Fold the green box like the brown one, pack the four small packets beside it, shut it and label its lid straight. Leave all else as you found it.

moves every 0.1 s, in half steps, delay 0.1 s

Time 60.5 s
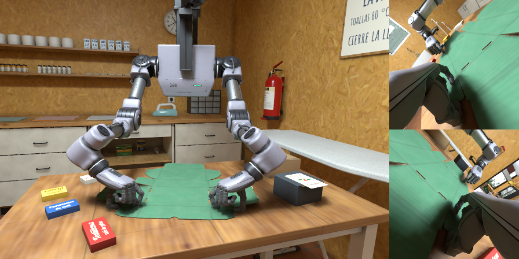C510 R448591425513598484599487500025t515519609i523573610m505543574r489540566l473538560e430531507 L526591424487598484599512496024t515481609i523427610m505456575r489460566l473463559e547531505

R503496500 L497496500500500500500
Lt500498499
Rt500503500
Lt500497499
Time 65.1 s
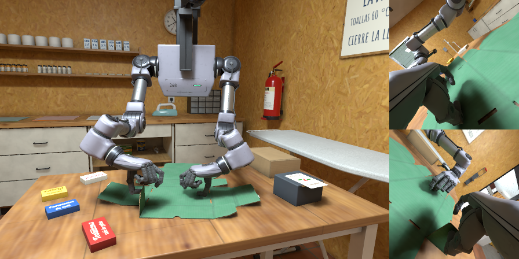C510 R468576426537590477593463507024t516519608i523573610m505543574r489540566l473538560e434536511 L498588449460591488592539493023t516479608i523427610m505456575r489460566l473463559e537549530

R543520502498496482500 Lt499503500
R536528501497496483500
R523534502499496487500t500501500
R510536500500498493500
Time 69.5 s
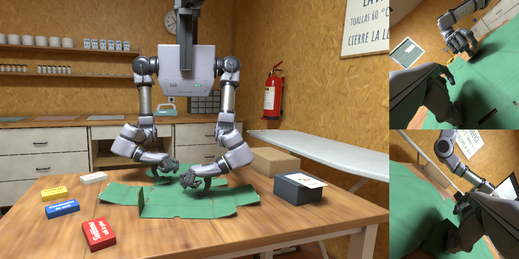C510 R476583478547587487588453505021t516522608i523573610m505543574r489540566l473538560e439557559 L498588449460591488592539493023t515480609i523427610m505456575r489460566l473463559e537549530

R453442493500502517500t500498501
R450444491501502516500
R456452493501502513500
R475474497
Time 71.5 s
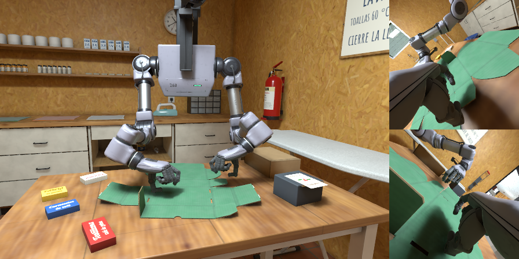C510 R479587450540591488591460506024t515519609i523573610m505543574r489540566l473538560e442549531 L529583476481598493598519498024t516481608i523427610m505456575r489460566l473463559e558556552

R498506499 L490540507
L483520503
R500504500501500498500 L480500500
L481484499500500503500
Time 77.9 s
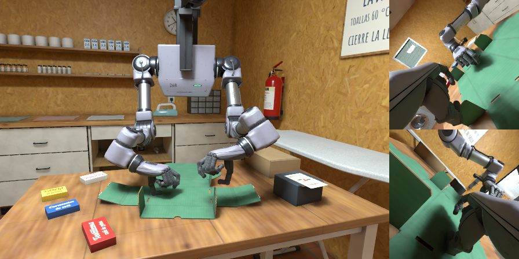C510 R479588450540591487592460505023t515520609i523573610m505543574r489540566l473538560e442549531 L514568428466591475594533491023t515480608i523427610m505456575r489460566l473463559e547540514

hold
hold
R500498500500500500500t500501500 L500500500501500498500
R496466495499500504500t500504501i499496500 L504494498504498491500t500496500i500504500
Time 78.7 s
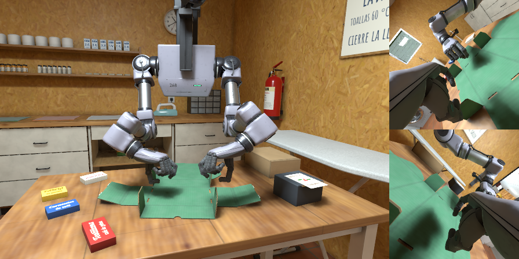C510 R475575445532594485595469505016t515525609i523568610m505543574r489540566l473538560e444547528 L516567427477595479597523495016t516475608i523432610m505456575r489460566l473463559e545538512

R455482433495502511500t500501500 L500512500t500499500
R447490427495502511500t500498500 L500516500501500498500
R448492428495502511500t500501499i500497499m500500499r500500499l500500499 L500514500t500498499i500504498m500500499r500500499
R468494455t500500499i500499500m500500501r500501500l500500499 Lt500501500i500501500r500501500
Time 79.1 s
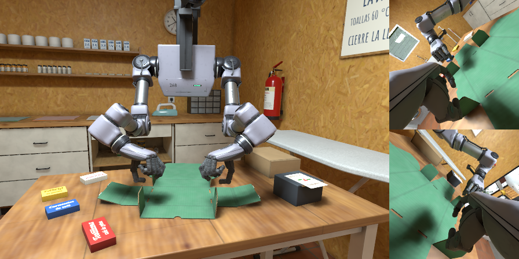C510 R465571431523595481597477505015t515525609i523566610m505543574r489540566l473538560e439540516 L516570427479596480598520496013t516474608i523434610m505456575r489460566l473463559e543538512

R489498485498500503500m500500501r500500501l500500501 Lt500499500i500501500r500501500
Rt500502500r500500501l500500501 L502502501i500498501r500500501
Ri500501500 Lm500500501r500499500
hold
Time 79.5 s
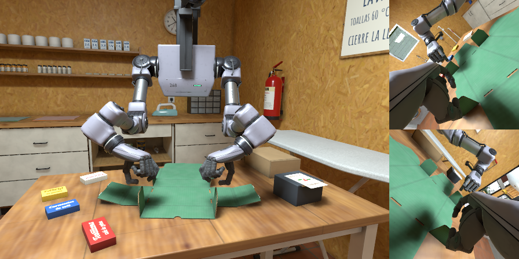C510 R462571427521596480598480505013t516526608i522565609m505543575r489540567l473538560e436536511 L516571427479596480598520496012t516473608i522435609m505456574r489460566l473463559e543538512

R500502500i500498500 L500502500t500499500i500502500
R502510501t500504500i500495500 L500510503t500495500i500505500
R500520503 L499520502
R499524502t500504500i500495500 L499522502i500505500
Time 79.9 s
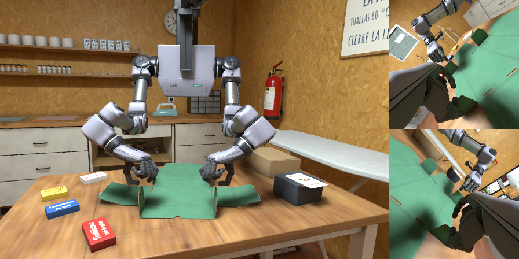C510 R462572427521596480598480505009t516529608i522562609m505543575r489540567l473538560e437536511 L516572427479596480598520496008t516470608i522438610m505456575r489460566l473463559e543538512

R500524500i500495500 L499522502t500498500i500505500
R500522500t500502500i500495500 L500524500i500505500
R499520502t500503500i500495500 L498522499t500498500i500505500
R499514502t500503500i500495500 Lt500497500i500505500
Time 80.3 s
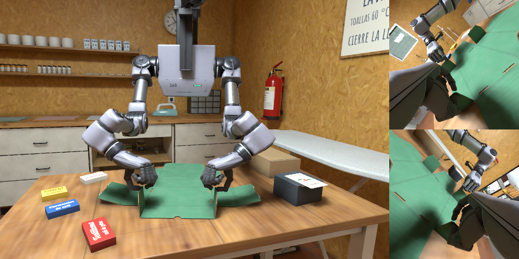C510 R462577427521596480598480505002t516533608i522556609m505543575r489540567l473538560e436536512 L516577428479596480598520496002t516467608i522444610m505456575r489460566l473463559e543539512

R500506500t500504500i500495500 L500504500t500496500i500505500
Rt500504500i500496500 Lt500496500i500504500
Rt500504500 L500500500t500496500
Rt501506497i500494496m500500498r500500498l500500499 Lt501494497i500507495m500500498r500500499l500500499
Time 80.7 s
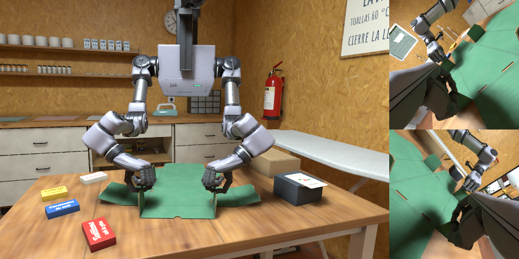C510 R462578427521596480598480505000t516536609i521551610m505543575r489540567l473538560e436536512 L516578428479596480598520496000t516464609i521448610m505456575r489460566l473463559e543539512

Rt502513493i499487490m500500497r500500497l500500497 Lt502487492i499513489m500500497r500500497l500500498
R504506501t503519488i499482485m500500497r500500497 L497508500t503481488i499518485m500500497l500500497
R508512503m500500497r500500497l500500497 L495512504497500500500m500500497r500500497
R507510515490500500500t503520489i499481486m500500497r500500497l500500498 L497510515490500500500i499518486m500500497r500500497l500500498
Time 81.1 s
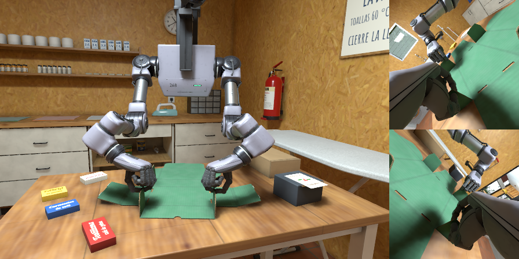C510 R462578427521596479598480505000t516537608i521551609m505544572r489540564l473538557e437536512 L515578427479596479598520496000t516463607i521449609m505456572r489460563l473463557e543539513

R503510527481500499500m500500497r500500497l500500498 L498508526483502500500t503481490m500500497l500500498
R501510536476498500500t503519489m500500497r500500497l500500498 L499510536476502500500m500500497r500500497l500500498
R499512539470498501500 L496512539470502501500
R501514540468498499500t504519490i498480485m500500497r500501497l500501498 L498514540467502501500i499519486m500500497r500499497l500499498
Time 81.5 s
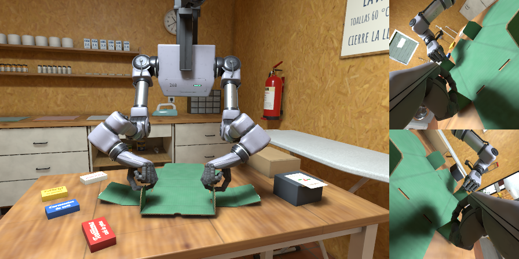C510 R463578430521591465598481507000t515537607i521551610m505544568r489540560l473538555e438543520 L515578430480591464598519494000t515463607i521449609m505456568r489460560l473463554e542545521

R502518541468498499500 L498518540468502499500
R502524538467498501500m500500497r500501498l500501498 L497522538468504499500m500500497r500499498l500499498
R501528536464498501500 L499526536466504500500
R501532533463496500500m500501498r500501499l500501498 L500530534463502500500
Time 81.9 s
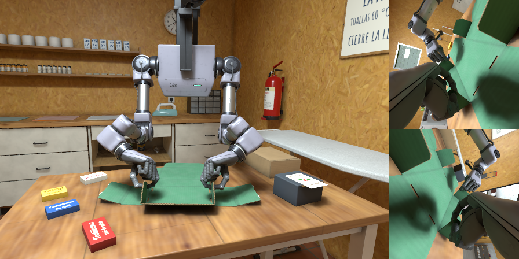C510 R463579436520580443598483511000t514537607i521551610m505544565r488541557l473539552e439551536 L515579436480580443598517489000t515463607i521449609m505456565r488459557l473462552e542552536

R501534530463496500500 L501532530463502500500m500499498r500499499l500499499
R500532524466498500500 L498532523466502500500
R502528518470498501500 L498526516468502499500
R500518510482498502500 L497518510480502500500
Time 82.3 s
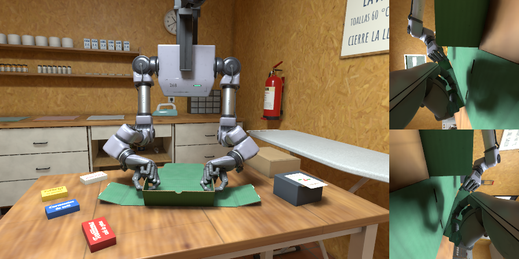C510 R463584441521562424598486515000t514537607i521551610m505545563r488542556l472539551e438556550 L515584441480562424598513485000t515463607i521449610m505455562r488458556l472461551e543556550

R502510504t505519490i499480483m500500499r500501499l500501500 Li498519484l500499500
R503504500499498502500
L499504502501502498500
R503506500500498500500
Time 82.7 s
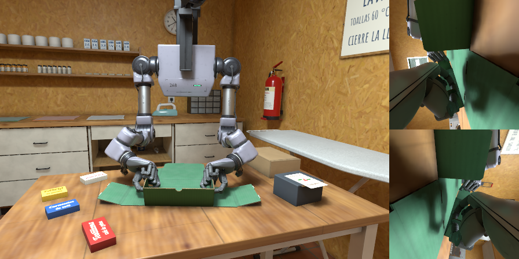C510 R462585442520557421598488516000t514537607i521551610m505545563r488543555l472540551e437556554 L515585442480557420598512484000t515463607i521449610m505455562r488458556l472460551e543557555

L497504500
hold
hold
R502496494512498501500t504514493i499484487 L497496493513502499500t504486494i499516488
R501488488524498500500t501505498i499494496 L497488488524502500500t501495498i499506496
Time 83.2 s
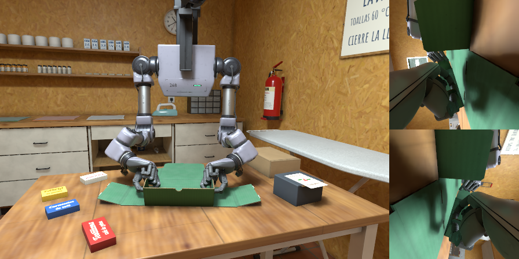C510 R462585442521557420598487516000t514537607i521551610m505545562r488543555l472540551e437556554 L515585442480557420598512484000t515463607i521449610m505455562r488458556l472460551e543557555

R503484482529498501500t500499500i500500501 L497482483527502500500t500501500i500500501
R502484484529498501500i500501500 L499482484530502499500i500499500
R502484484530498502500t500499500i500501500 L499484484530502499500t500501500
R500480483532498501500i500501500 L499480484530500499500i500499499
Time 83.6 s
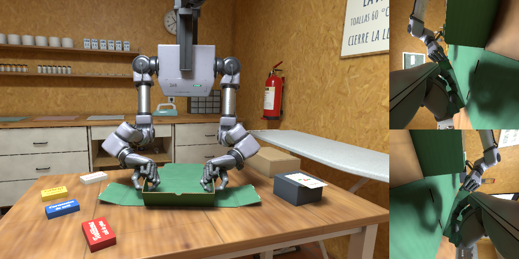C510 R463582440521571432598485514000t514536608i521551611m505545562r488543555l472540551e438555546 L515582440480571432598515486000t515464607i521448611m505455562r488457556l472460551e542555546

R499466484530500499500t500497500i500503500 L501466486530500499500t500503500i500497500
R495452489527500500500t501493500i501508499m500499503r500499503l500499502 L503452490530500499500t500507501i501492500m500501503r500501503l500501502
R497442508524500500500t501490502i501512499m500499507r500497506l500499504 L503442507524500500500t500510502i501488500m500501506r500502506l500501504
R495438531520500500500t501491500i501512499m500499509r500498507l500499504 L502438531517500500500t501509500i501489499m500500507r500503506l500501504
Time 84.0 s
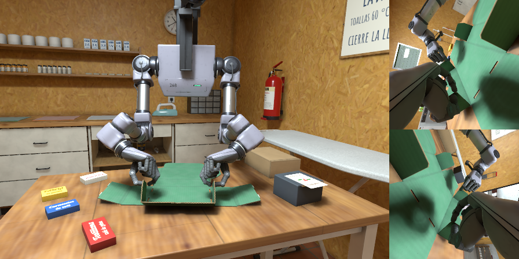C510 R462576437521584449598482511002t514533608i522555611m505544563r488543556l472540551e438551534 L515576438480584450598518490002t514467608i522444610m505456563r488458556l472460552e542552535

R497456569t501495500r500498506l500499505 L502456568510500500500t501505500m500500506r500501506l500501505
R499480598t500499500i500503500m500500505r500499505l500499504 L500480596m500500506r500500504
R501490612l500499504 L499490610t500499500r500500503l500501503
R501496604t500502500l500499502 L500496606t500498500l500501502
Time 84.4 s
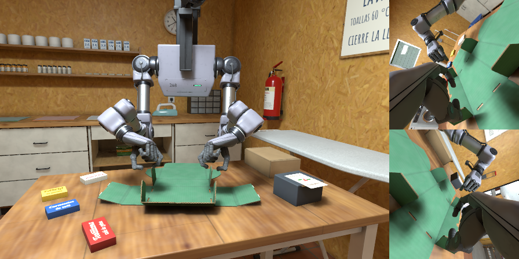C510 R462566450521588457598481509016t515524608i523567610m505543572r489540564l473539557e439553541 L516566450480588457598518492015t515476608i523434609m505456571r489460564l473461557e541554541

R501516580493498500500 L500516582493502500500m500500501r500500501
R501536557487498501500 L499536556487502501500
R498530533490500500500 L499530532490500500500
R499512512 L499512512
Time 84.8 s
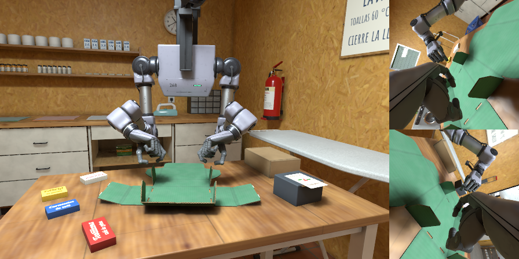C510 R462569469521586453598482510014t515526608i523567610m505543574r489540566l473538559e440557560 L516569469480586453598518490014t515474608i523433609m505456574r489460566l473462559e540557560

hold
hold
R502510501i500498500 L502510501i500502500
R500520503t500504500i499495500 L500520503t500496500i500505500
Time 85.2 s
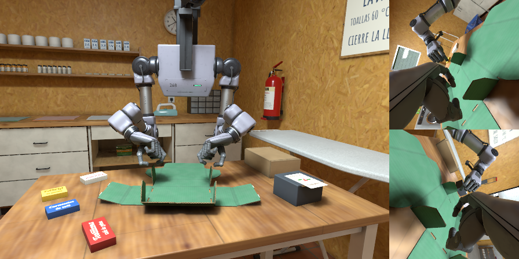C510 R462570470521585451598482511014t515526608i523567610m505543574r489540566l473538559e440557562 L515570470480585451598518490014t515474608i523433609m505456574r489460566l473462559e539558563

R502524501 L502524501
R502524501t500504500i499495500 L502524501t500496500i500505500
R500524503i499495500 L502524504i499505500
R500522503t500502500i499495500 L502522504t500498500i500505500
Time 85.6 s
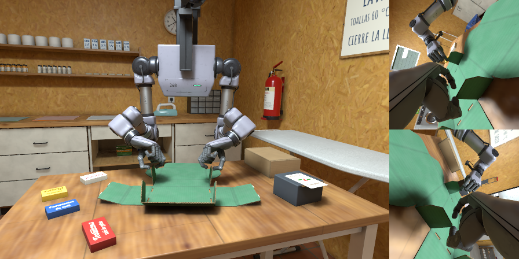C510 R462575470521585451598482511008t515530608i522561610m505543574r489540566l473538559e440557564 L516575470480585451598517490008t515470608i522439609m505456574r489460566l473462559e540558565

R499512502t500502500i500495500 L500512500499500502500t500498500i500505500
R500504500t500503500i500495500 Lt500497500i500505500
Rt500504500i500495500 L500500500t500496500i500505500
Rt500504500i500495499 Lt500496500i500505500
